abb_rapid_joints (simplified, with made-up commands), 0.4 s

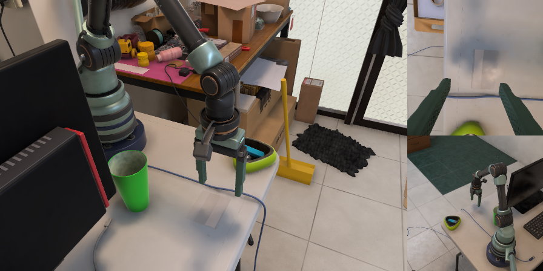R joints 59 22 113 45 -104, 200 -337 98, 0 0 -100, -70 71 -1, 70. Camera 54 -721 541, 23 76 -61, 95 -31 -4
MoveAbsJ [59.4,21.9,112.6,45.2,-104.2], v10, fine, tool0;
g_MoveTo 69.6;

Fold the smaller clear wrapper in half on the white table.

MoveAbsJ [59.4,24.8,112.7,42.7,-104.2], v40, fine, tool0;
g_MoveTo 29.6;
